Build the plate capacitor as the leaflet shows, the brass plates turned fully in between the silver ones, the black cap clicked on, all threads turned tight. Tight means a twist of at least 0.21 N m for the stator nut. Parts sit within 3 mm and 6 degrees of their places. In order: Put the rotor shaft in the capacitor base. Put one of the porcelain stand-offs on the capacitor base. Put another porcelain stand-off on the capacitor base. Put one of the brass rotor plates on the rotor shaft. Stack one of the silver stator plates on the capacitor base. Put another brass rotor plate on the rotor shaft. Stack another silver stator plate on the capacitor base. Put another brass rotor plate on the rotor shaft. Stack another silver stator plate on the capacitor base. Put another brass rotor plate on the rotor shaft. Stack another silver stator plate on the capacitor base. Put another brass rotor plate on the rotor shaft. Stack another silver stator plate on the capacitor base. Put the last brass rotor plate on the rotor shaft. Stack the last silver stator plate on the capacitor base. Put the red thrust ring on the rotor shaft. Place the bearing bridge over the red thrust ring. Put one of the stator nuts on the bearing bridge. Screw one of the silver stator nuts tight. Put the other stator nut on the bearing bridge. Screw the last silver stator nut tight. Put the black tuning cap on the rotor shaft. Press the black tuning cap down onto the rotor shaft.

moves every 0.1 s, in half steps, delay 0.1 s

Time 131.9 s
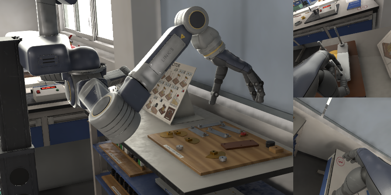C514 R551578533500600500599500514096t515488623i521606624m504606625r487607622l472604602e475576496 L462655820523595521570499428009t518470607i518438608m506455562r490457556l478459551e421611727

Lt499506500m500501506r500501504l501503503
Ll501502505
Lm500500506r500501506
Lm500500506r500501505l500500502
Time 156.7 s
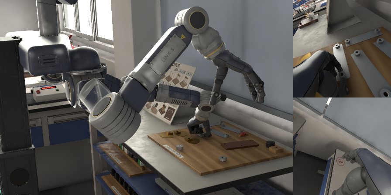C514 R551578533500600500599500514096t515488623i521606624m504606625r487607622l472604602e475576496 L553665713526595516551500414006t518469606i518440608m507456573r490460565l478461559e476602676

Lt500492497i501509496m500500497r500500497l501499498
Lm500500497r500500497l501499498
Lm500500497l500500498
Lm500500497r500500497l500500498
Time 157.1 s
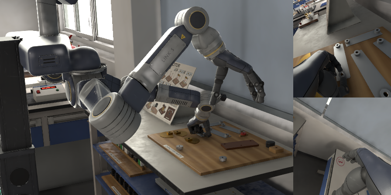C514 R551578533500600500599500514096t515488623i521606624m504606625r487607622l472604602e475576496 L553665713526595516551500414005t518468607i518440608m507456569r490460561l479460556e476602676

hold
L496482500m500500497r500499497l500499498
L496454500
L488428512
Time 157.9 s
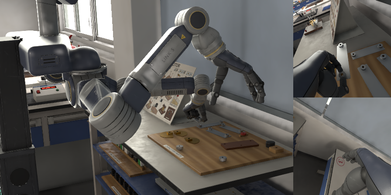C514 R551578533500600500599500514096t515488623i521606624m504606625r487607622l472604602e475576496 L548647719527595516551500414005t517468606i518440608m507455563r490458557l478458551e470607689

L429468583500498500500e446520564
L428472582500498500500e448518556
L428474582500496500500e446516549
L428476582e448514545
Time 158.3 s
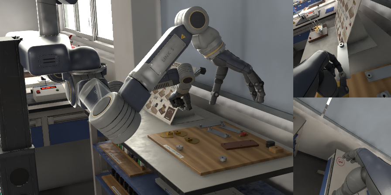C514 R551578533500600500599500514096t515488623i521606624m504606625r487607622l472604602e475576496 L533640736527595516552500414005t517468606i519440608m507455563r490458556l478458551e458612703

L426476579500498500500e448510541
L428476582503498499500e448506539
L428478582
L428480582500498500500
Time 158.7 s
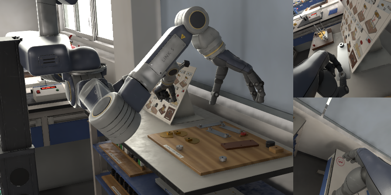C514 R551578533500600500599500514096t515488623i521606624m504606625r487607622l472604602e475576496 L518634754527595517553500415005t517468606i519440608m507455563r490457556l478458551e446615713

L428480582500496500500
L428480582
L426482581e453492528
L426484581501498498500e453490528
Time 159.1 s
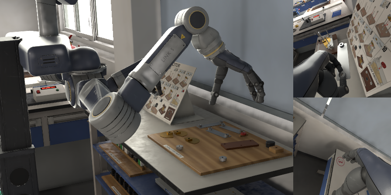C514 R551578533500600500599500514096t515488623i521606624m504606625r487607622l472604602e475576496 L502630772526595518555500416005t517468606i519440608m507455563r490457556l478458551e436615719

L426488581e458492521
L427488584502498501500e463488519
L428490582502496501500e465484520
L426492581
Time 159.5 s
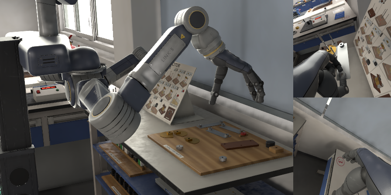C514 R551578533500600500599500514096t515488623i521606624m504606625r487607622l472604602e475576496 L487627791526595518556501417005t517468606i519440608m507455563r490457556l478458551e426613724

L426492581501498498500t502493497
L428494582501498498500
L428500582503498499500
L436514568503498499500
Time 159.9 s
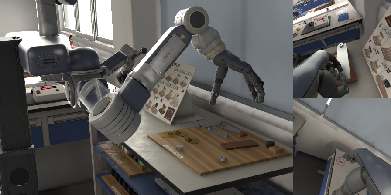C514 R551578533500600500599500514096t515488623i521606624m504606625r487607622l472604602e475576496 L471626809527595518557500418005t518468607i519440608m507455563r490457556l478458551e419609728

L456532546
L477532523e491500500
L491516507e496500500
Le499498502
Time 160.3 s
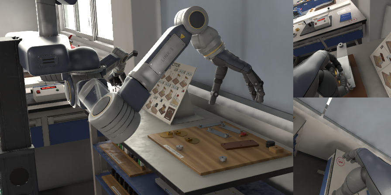C514 R550578534500600500599500514096t515488623i521606624m504606625r487607622l472604602e475576496 L461631821527594519558500418005t518468607i519440608m507455563r490457556l478458551e416607729

hold
hold
L501500498498496504500
L501502498494492508500
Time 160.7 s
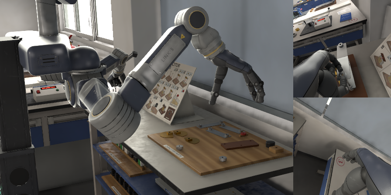C514 R551578533500600500599500514096t515488623i521606624m504606625r487607622l472604602e475576496 L461632821527594520558500419005t518468607i519440608m507455563r490457556l478458551e416607729

L501502498492490508500
L502500496493492506500
L500500496493494506500
L499500497496494505500
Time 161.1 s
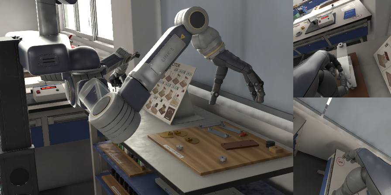C514 R551578533500600500599500514096t515488623i521606624m504606625r487607622l472604602e475576496 L461633820521596516563500422005t518468607i519440608m507455563r490457556l478458551e420603731

L496500498497496503500
L498500499
L501504498499498502500
L499508497
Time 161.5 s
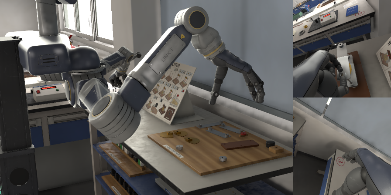C514 R551578533500600500599500514096t515488623i521606624m504606625r487607622l472604602e475576496 L461633820518597514565499424005t518468607i519440608m507455563r490457556l478458551e422601731

L498510499
L496510498
L496506498
L498502499
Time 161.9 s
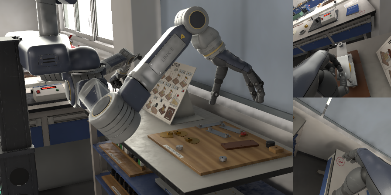C514 R551578533500600500599500514096t515488623i521606624m504606625r487607622l472604602e475576496 L461635820517598514566500425005t518468607i519441608m507455563r490457556l478458551e423601731

hold
hold
hold
hold
L501498498
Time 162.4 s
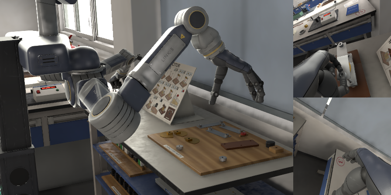C514 R551578533500600500599500514096t515488623i521606624m504606625r487607622l472604602e475576496 L461636820517598514566499425005t518468607i519441608m507455563r490457556l478458551e423602731

L503498497
hold
hold
L502510496
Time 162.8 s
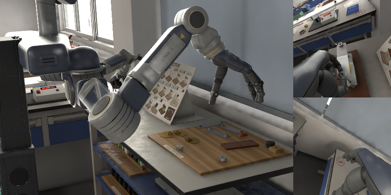C514 R550578534500600500599500514096t515488623i521606624m504606625r487607622l472604602e475576496 L461636820517598514566499425005t518468607i518440608m507455563r490457556l478458551e423601731

L502524496499502502500
L502542496498500504500
L503552497501500503500
L503550497
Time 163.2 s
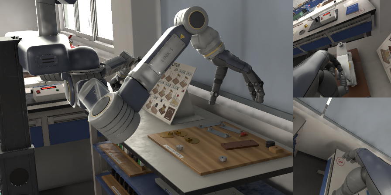C514 R550578533500600500599500514096t515488623i521606624m504606625r487607622l472604602e475576496 L461640820515598514566500425005t518467606i518440608m507455563r490457556l478458551e424603730

L502548496
L502538496
L502526496
L502514496
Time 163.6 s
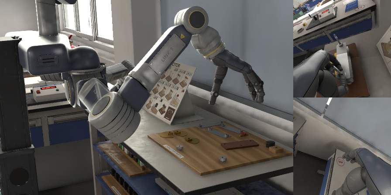C514 R550578533500600500599500514096t515488623i521606624m504606625r487607622l472604602e475576496 L461650820515598515566501425005t518467606i518440608m507455563r490457556l478458551e424606729

hold
hold
hold
Lt501497499i501505498
L503500497t500500501i500501500
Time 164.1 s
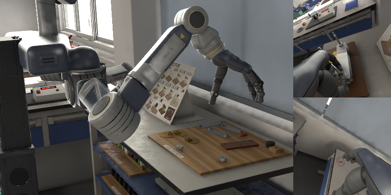C514 R550578533500600500599500514096t515488623i521606624m504606625r487607622l472604602e475576496 L461652820515598515566501425005t518467606i518440608m507455563r490457556l478458551e425606728

Lt500502500i500499500
Lt500503500i500497500
Lt500504500i500497499
Lt499507501i499492499m500501503r500501502l500501501
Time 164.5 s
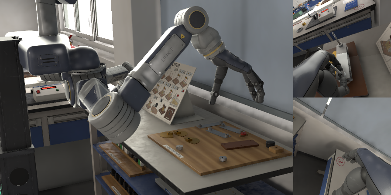C514 R551578533500600500599500514096t515488623i521606624m504606625r487607622l472604602e475576496 L462652820515598515566501425008t518469606i518437609m507455563r490457556l478458551e425606728

Lt499507501i498491499m500501507r501503503l501502505
Lt499504499m500502507r500502506l500501504
Li500499500m500500506r500501504l501502504
Lt500500499i500501500m500500505r500500503l500501504
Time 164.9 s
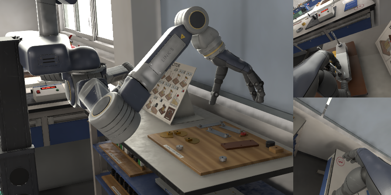C514 R551578533500600500599500514096t515488623i521606624m504606625r487607622l472604602e475576496 L462652820515598515566501425019t517477607i517428608m507457569r490460560l478460554e425606728

L496498498r500500502l501501504
Lr500500502
L498482499r500500502
L498456499r500500502
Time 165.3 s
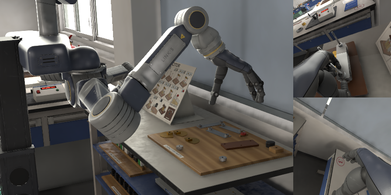C514 R551578533500600500599500514096t515488623i521606624m504606625r487607622l472604602e475576496 L462652820515598515566501425019t517477606i517429608m507457574r490460563l479461559e425607728

L498428499r500500502
L499406497
L511410481500502500500e494476513
L529434449500504500500
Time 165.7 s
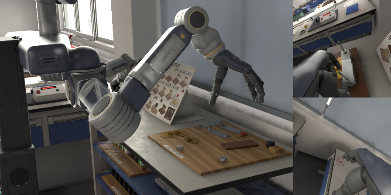C514 R551578533500600500599500514096t515488623i521606624m504606625r487607622l472604602e475576496 L462638820515598515566501425019t517477606i517429608m507457574r490460566l479461559e424603730

L543466425501506498500
L553490414501508498500
L554504410501510498500
L554510410501510498500
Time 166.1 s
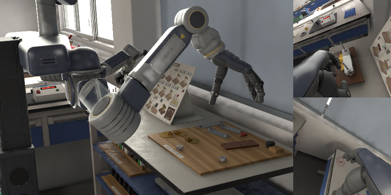C514 R551578533500600500599500514096t515488623i521606624m504606625r487607622l472604602e475576496 L471628806517597515562501422019t517477606i517429608m507457574r490460566l479461559e423607729

L554514410501508498500e512532477
L555516408499508497500e514526478
L555516408499508497500e517526477
L554518410501510498500
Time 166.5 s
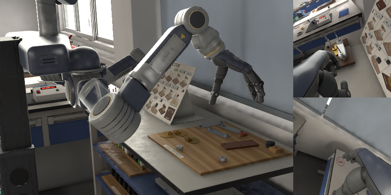C514 R551578533500600500599500514096t515488623i521606624m504606625r487607622l472604602e475576496 L483631786519597515557501418019t517477606i517429608m507457574r490460566l479461559e425615723

L555520413501510498500
L553520412499508497500
L553522414501508498500
L553526414501508498500e524516475
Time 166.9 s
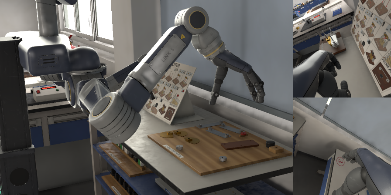C514 R551578533500600500599500514096t515488623i521606624m504606625r487607622l472604602e475576496 L495635766522596514551501414019t517477606i517429608m507457574r490460566l479461559e430621717

L553528414502508496500e526512476
L550530415500508496500
L550532415499510497500
L552534416501510498500
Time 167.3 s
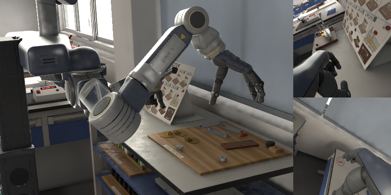C514 R551578533500600500599500514096t515488623i521606624m504606625r487607622l472604602e475576496 L507641747525596514546501411019t517477606i517429608m507457574r490460566l479461559e435624711

L551536417501508498500
L548540420502510496500e528506471
L539546434e519506476
L525550456499504497500
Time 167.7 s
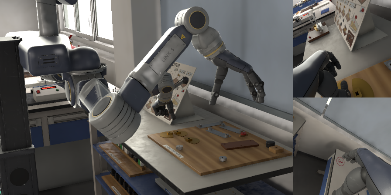C514 R551578533500600500599500514096t515488623i521606624m504606625r487607622l472604602e475576496 L519649729527595513540501408019t517477606i517429608m507457574r490460566l479461559e442627704

L512538477
L501516492
hold
L497500503
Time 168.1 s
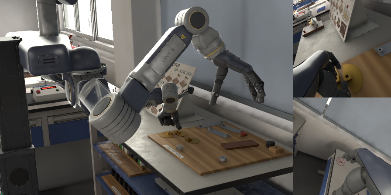C514 R551578533500600500599500514096t515488623i521606624m504606625r487607622l472604602e475576496 L523657722529595512538501408019t517477606i517429608m507457574r490460566l479461559e443629700

hold
L501506503
L510520507
L511530509
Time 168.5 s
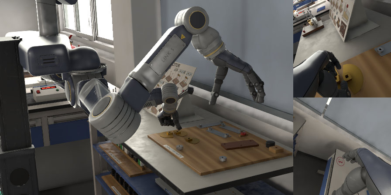C514 R551578533500600500599500514096t515488623i521606624m504606625r487607622l472604602e475576496 L523658722529595512538500408019t517477606i517429608m507457574r490460566l479461559e443629700

L507532505
L499524502500500500500
L497512501
hold
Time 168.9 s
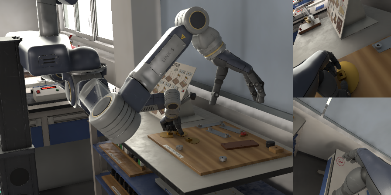C514 R551578533500600500599500514096t515488623i521606624m504606625r487607622l472604602e475576496 L525664723528595512538500408019t517477606i517429608m507457574r490460566l479461559e444629699

hold
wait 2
Lt500500501i500501500
L497500503
hold
